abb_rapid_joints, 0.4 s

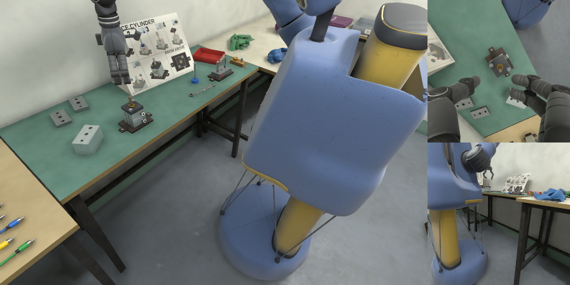R joints 138 -4 -111 95 -60 45 56, 620 247 1002, 0 0 -100, -72 69 0, 58, tips 0 -49 176, 15 32 161, -15 32 161. Torso joints 444. Base. Camera -19 752 1420, 33 -64 -69, -87 -49 4
MoveAbsJ [138.2,-3.6,-111.2,95.3,-59.8,45.3,56.2], vmax, fine, tool0;
g_MoveTo 58.2;
Set_thumb [0.0,-48.7,175.6];
Set_index [15.2,32.0,160.8];
Set_middle [-15.2,32.0,160.8];
Set_torso [444.1];
Set_base [0.0,0.0,0.0];

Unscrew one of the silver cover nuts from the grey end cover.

MoveAbsJ [139.2,-5.4,-112.1,96.7,-55.5,44.7,46.1], vmax, fine, tool0;
g_MoveTo 31.7;
Set_thumb [0.0,-30.2,158.7];
Set_index [15.2,23.2,160.2];
Set_middle [-15.2,23.2,160.2];
Set_torso [443.0];
